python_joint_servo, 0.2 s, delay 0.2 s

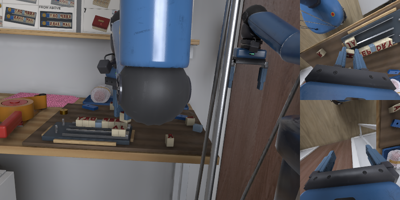R joints -14 27 85 0 -113 14, 571 -93 137, 0 0 -100, 0 100 0, 94. L joints 16 -14 127 0 -113 -49, 328 286 82, 0 0 -100, 55 84 0, 25. Torso joints 773. Base. Camera -300 190 288, 97 4 -25, 6 -100 6
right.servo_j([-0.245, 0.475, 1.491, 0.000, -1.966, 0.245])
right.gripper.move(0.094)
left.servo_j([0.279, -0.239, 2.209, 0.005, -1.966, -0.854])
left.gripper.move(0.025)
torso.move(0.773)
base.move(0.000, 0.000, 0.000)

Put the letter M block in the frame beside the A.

left.servo_j([0.442, -0.233, 2.195, 0.000, -1.955, -1.795])
left.gripper.move(0.013)
